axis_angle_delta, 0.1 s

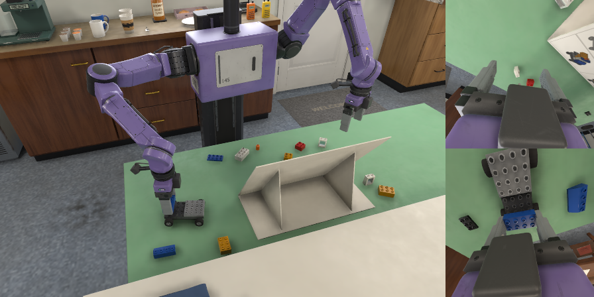R 492 -399 66, 0 -1 -100, 93 -36 0, 63. L 450 319 162, 0 0 -100, 39 -92 0, 94. Base. Camera 1169 -444 787, -75 26 -62, 35 94 -3

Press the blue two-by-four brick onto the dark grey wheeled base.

right position: 0.0 0.0 -0.6; rotation: 0.79 -0.62 0.03 0.6; gripper: 5.1
left position: 0.0 0.0 0.0
base: 0.0 0.0 0.0
